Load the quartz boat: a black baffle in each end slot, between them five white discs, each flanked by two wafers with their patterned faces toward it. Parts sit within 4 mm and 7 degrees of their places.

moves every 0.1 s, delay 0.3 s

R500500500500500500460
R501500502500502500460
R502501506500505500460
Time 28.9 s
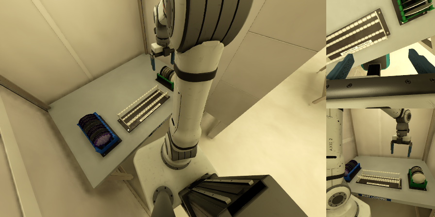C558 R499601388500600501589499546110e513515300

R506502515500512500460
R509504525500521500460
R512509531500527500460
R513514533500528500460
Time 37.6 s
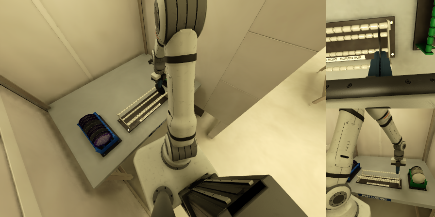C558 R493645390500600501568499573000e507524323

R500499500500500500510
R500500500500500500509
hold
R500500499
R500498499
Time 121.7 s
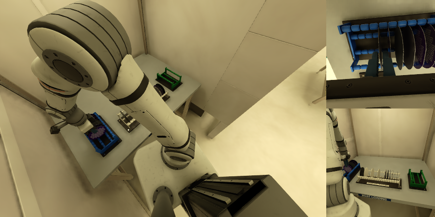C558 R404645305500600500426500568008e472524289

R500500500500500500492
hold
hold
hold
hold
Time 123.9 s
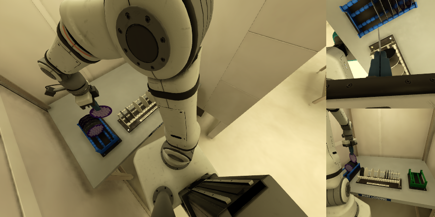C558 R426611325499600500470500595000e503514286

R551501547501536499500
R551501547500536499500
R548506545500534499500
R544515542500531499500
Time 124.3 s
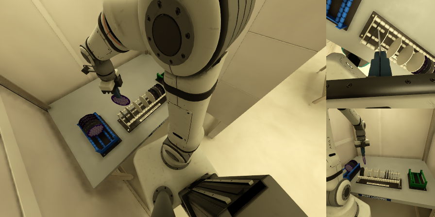C558 R447612344499600500518500598000e509514286

R535526533501524499500
R522538521501515499500
R510545509501507499500
R503545503
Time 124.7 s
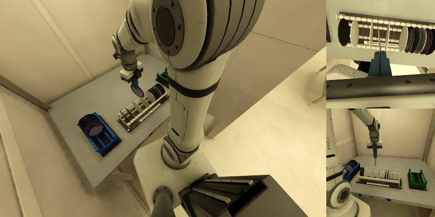C558 R465615361499600500560501580000e508514292

R501539501
R500530500
R500520500
R500511499
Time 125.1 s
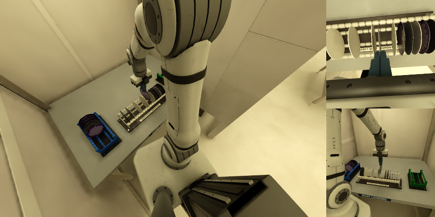C558 R470633365500600500568500574000e504517302

hold
R500501500
hold
hold
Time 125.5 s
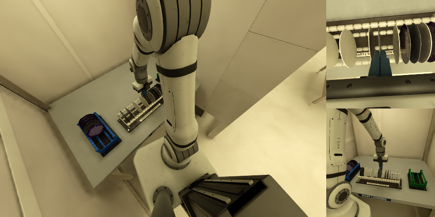C558 R470640365500600501568499574000e502518305

hold
R500501500
R500503500500499500500
R500505500
R500506500
R500506500
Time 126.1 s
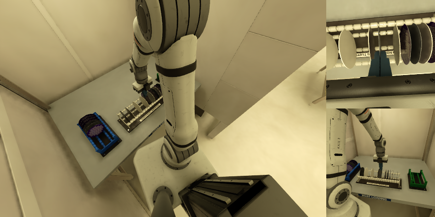C558 R470641365500600501567499574000e502518306

R500506499
R500506499
R500506500
R500505500
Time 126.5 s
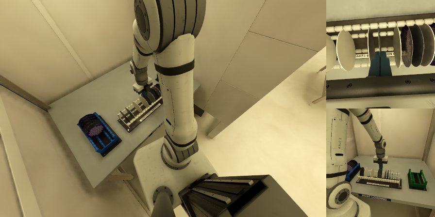C558 R469643365500600501567499574000e501519307

hold
hold
hold
R500500500500500500510
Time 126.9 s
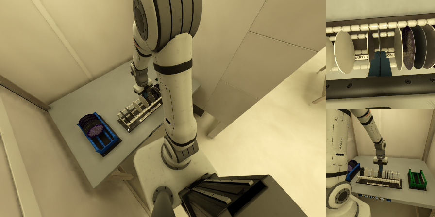C558 R469645365500600501567499574000e500519308

R500500500500500500509
hold
hold
R500496500
R500490500
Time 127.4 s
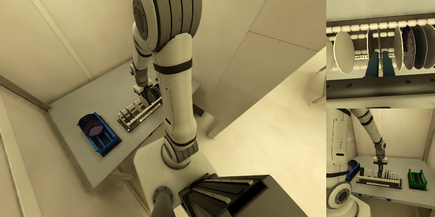C558 R469645365500600501567499574010e500519308

R499480500500499500500
R498470499500498500500
R492466494500495500500
R482469485500488500500
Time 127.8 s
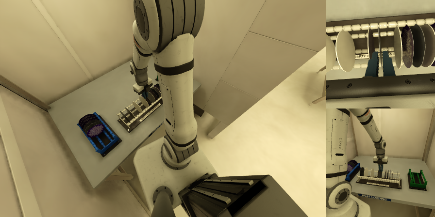C558 R469641365500600501567499574008e501518306

R470478475500480500500
R460487467500474500500
R454494463500470500500
R452498461499469500500
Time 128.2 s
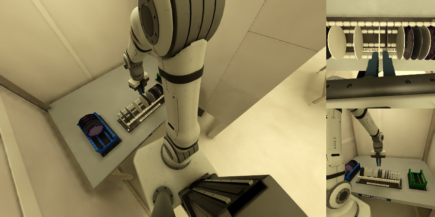C558 R463629359500600501554499584008e504516297

R451500461499469501500
R452501460499469501500
R452501460499468501500
R451500460500468501500
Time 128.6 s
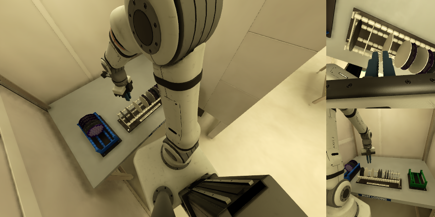C558 R443628344500600501515499599008e500515293

R451501461500468500500
R451501461499468500500
R452503461499469500500
R453505462499470501500
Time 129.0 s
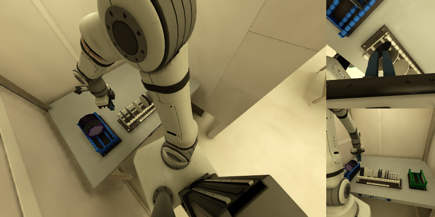C558 R424627328500600501470499596008e492517291

R459512467500473501500
R469521476500480501500
R481527486499488501500
R492529494
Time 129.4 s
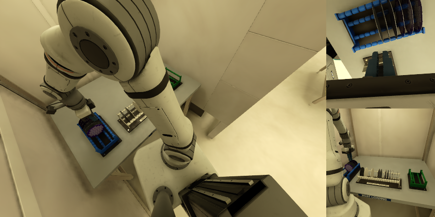C558 R405630313500600501434499575008e480521290

R498527498
R500522500
R500515500
R500508500
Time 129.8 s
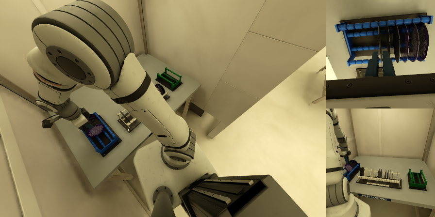C558 R400641309499600500426499568008e471525290

R500503500
R500501500
hold
hold
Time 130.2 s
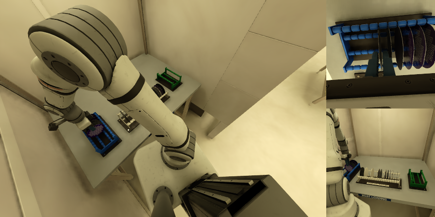C558 R400645309499600500427499568008e469526291

hold
R501500500500500500492
hold
R500499500
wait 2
R500500500
hold
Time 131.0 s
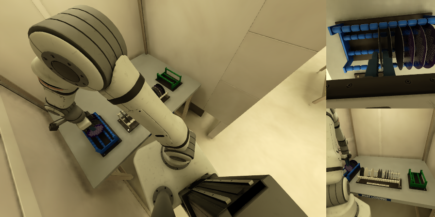C558 R400645309499600500427499568008e469526291

hold
hold
hold
R500497500
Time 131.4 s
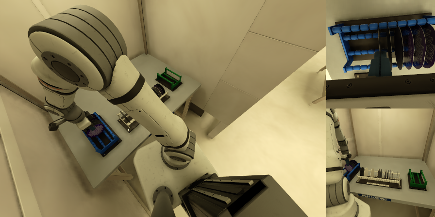C558 R400645309499600500427499568000e469526291

R500491500
R500477500
R500459500
R500446500
R501444500
R504451503500503500500
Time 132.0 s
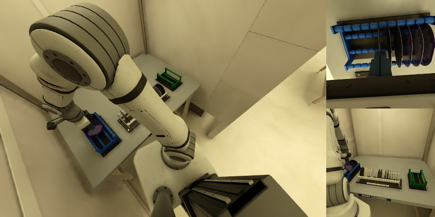C558 R400639309499600500427499568000e474523290

R511461509500508499500
R521472517500516499500
R532484525500525500500
R541492531500531500500
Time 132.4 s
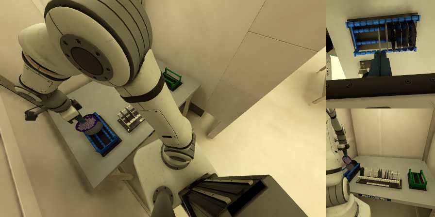C558 R401618310499600500429499570000e484519288

R545497534500534500500
R546499535500535499500
R546501535500536499500
R545500536500536499500
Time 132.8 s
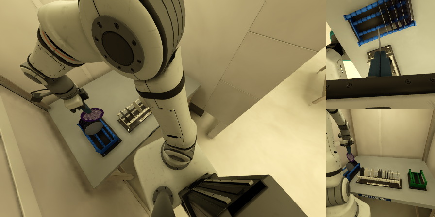C558 R415611320499600500458499591000e496516288

R545500536501535499500
R545500535501535499500
R546501535500535499500
R544506534500534500500
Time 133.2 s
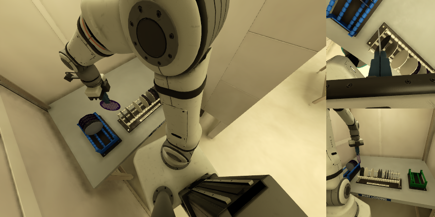C558 R434611335499600500507500600000e505514287

R540515532501531500500
R531526525501524499500
R519537515500515499500
R509545507500507499500
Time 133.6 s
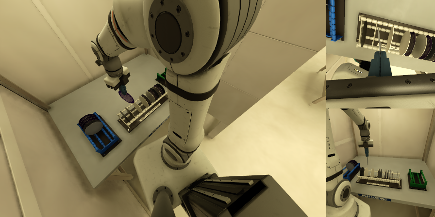C558 R452613348499600500553501585000e509514287

R503545502
R501539500
R500530500
R500520500
